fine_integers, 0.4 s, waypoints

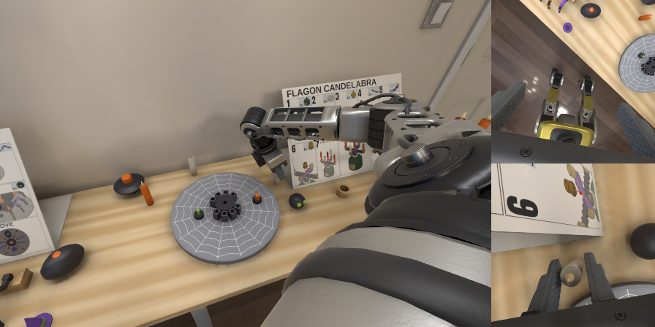R 369 -516 831, -18 -36 -91, -89 45 0, 28. L 399 64 1299, 0 0 -100, 0 -100 0, 110. Base. Head -48 41. Camera 96 -63 1319, 50 -56 -66, -74 -67 0
36882,-51626,83087,14538,-23600,3097,2800,39925,6385,129863,31410,27,18,11000,0,0,0,-8375,7190

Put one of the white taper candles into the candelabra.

36882,-51626,84687,14407,-23621,3027,1298,39924,6386,129864,31411,27,19,11000,19,-6,-5,-8305,7147
